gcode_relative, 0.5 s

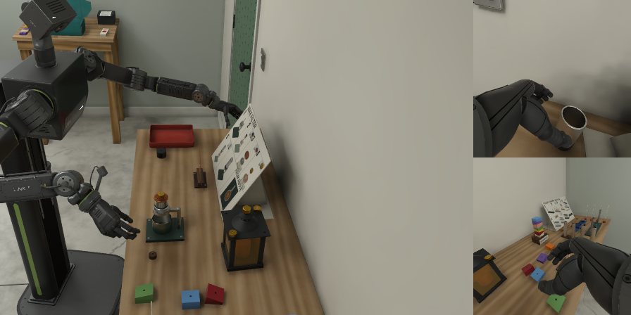R 461 -474 251, 60 37 -71, 52 -86 0, 39, tips 12 13 105, 20 65 105, 5 65 105, -8 34 55, -18 33 50. L 679 398 121, 54 -56 -62, -72 -69 0, 76, tips 12 4 104, 18 -84 105, 3 -84 105, -10 -84 102, -24 -84 88. Base. Camera 762 -1342 1096, -3 83 -56, 99 9 7

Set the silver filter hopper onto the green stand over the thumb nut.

T2 G91 G1 X12.9 Y-14.3 Z-16.0 A0.0 B0.3 C0.0 S67.0
T2 M100 (thumb) 0.6 -9.3 1.0
T2 M100 (index) -0.1 3.5 0.5
T2 M100 (middle) 0.0 2.1 0.0
T2 M100 (ring) 0.0 2.1 0.0
T2 M100 (little) 0.0 2.2 0.6
